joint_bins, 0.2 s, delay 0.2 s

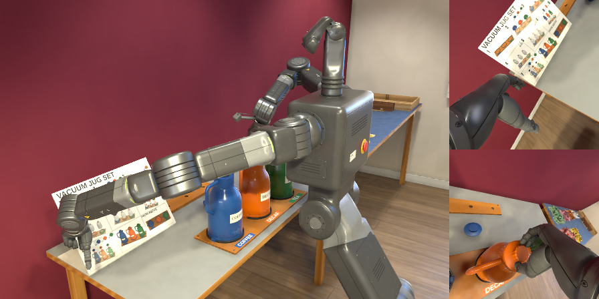R joints 110 33 -115 132 70 -99 142, 365 -166 289, 0 -1 -100, 71 -70 0, 41, tips 14 18 124, 24 73 126, 6 74 125, -10 42 57, -22 41 51. L joints 82 68 -110 51 145 -48 -73, 486 572 163, 0 -1 -100, -86 51 0, 92, tips 15 6 125, 23 -101 125, 6 -100 125, -10 -41 66, -21 -39 59. Torso joints 363. Base. Camera -410 1107 811, 56 -76 -33, -81 -58 -2

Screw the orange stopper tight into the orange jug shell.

133 162 119 134 107 183 42 141 128 128 128 128 128 128 128 128 128 128 129 131 128 127 131 127 127 128 127 129 128 127 244 128 128 128 128 128 128 128 128 128 128 128 128 128 128 128 128 128 128 128
